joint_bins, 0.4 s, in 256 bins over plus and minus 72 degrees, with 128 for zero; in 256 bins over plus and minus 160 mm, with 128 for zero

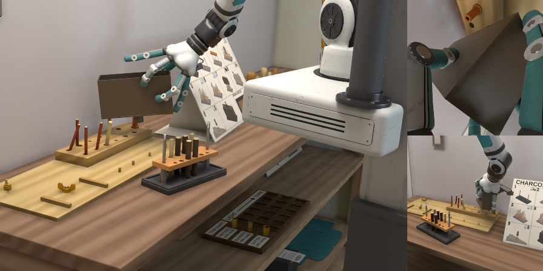R joints 24 45 98 70 43 147, 686 -103 171, 49 49 -73, -69 73 3, 73, tips 0 -47 146, 92 -29 144, 27 34 146, -26 34 146, -98 -32 141. Torso joints 745. Base. Camera -531 1188 580, 60 -75 -29, -77 -64 6

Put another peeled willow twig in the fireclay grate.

128 128 128 128 128 128 93 128 128 128 128 128 128 128 128 128 128 128 128 128 128 128 128 128 128 128
